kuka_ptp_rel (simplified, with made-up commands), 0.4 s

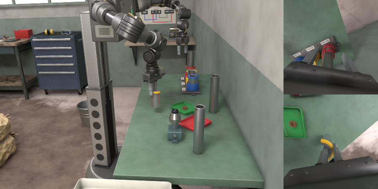R joints 79 49 -112 124 -69 -22 7, 364 -315 137, 0 0 -100, -41 -91 0, 17. L joints 100 56 -122 117 -67 -6 120, 424 386 212, 0 0 -100, 47 88 0, 75. Torso joints 933. Base. Camera 707 -1612 646, -28 89 -36, 96 29 -4

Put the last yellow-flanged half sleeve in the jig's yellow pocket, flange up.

R: PTP_REL {A1 0.00, A2 0.53, A3 -0.05, A4 0.92, A5 0.02, A6 -0.52, A7 0.27}
R: GRIP(9.8)
L: PTP_REL {A1 0.44, A2 0.41, A3 0.04, A4 1.71, A5 -0.47, A6 -0.60, A7 1.19}
SET_base({forward 50.2, left 4.5, turn_left 10.10})
